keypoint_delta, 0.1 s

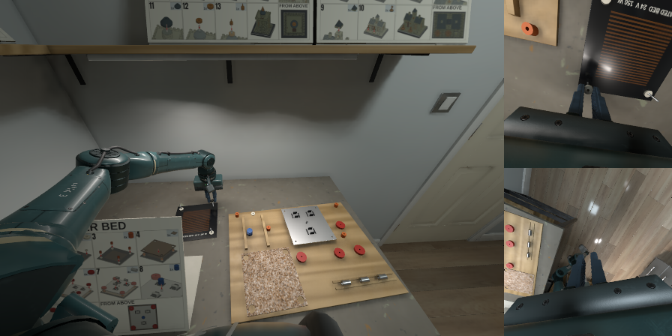R 526 309 -2, 1 100 0, 65 -1 -76, 12. L -178 544 529, -1 100 0, -99 -1 -11, 15. Base. Camera 592, 0 58 82, 100 0 0

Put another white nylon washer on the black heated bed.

R500500500 L500504500506500501494500499
